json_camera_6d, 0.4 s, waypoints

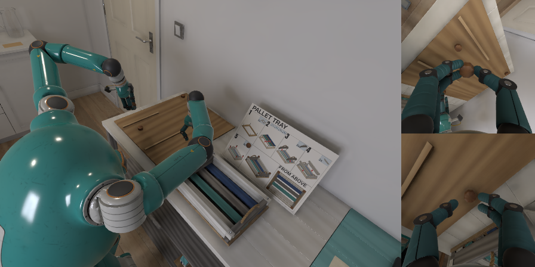R -42 24 1197, -9 75 65, 100 5 7, 36, tips 0 -27 146, 12 26 147, -12 26 147. L -330 -144 1156, 11 52 85, -1 -85 52, 17, tips 0 17 145, 12 -16 146, -12 -18 146. Base. Camera 1683, 10 -75 -66
{"right": {"position": [-0.042, 0.024, 1.197], "rotation": [-0.016, -0.656, 0.754, 0.996, 0.055, 0.069], "gripper": 0.036, "thumb": [0.000, -0.027, 0.146], "index": [0.012, 0.026, 0.147], "middle": [-0.012, 0.026, 0.147]}, "left": {"position": [-0.330, -0.144, 1.156], "rotation": [-0.994, 0.066, 0.091, -0.009, -0.853, 0.522], "gripper": 0.017, "thumb": [0.000, 0.017, 0.145], "index": [0.012, -0.016, 0.146], "middle": [-0.012, -0.018, 0.146]}, "base": [0.000, 0.000, 0.000]}

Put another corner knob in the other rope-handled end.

{"right": {"position": [-0.042, 0.044, 1.216], "rotation": [-0.016, -0.655, 0.755, 0.996, 0.055, 0.068], "gripper": 0.036, "thumb": [0.000, -0.028, 0.146], "index": [0.012, 0.026, 0.147], "middle": [-0.012, 0.026, 0.147]}, "left": {"position": [-0.330, -0.144, 1.157], "rotation": [-0.994, 0.066, 0.091, -0.009, -0.853, 0.522], "gripper": 0.002, "thumb": [0.000, 0.002, 0.139], "index": [0.012, -0.006, 0.142], "middle": [-0.012, -0.004, 0.141]}, "base": [0.000, 0.000, 0.000]}
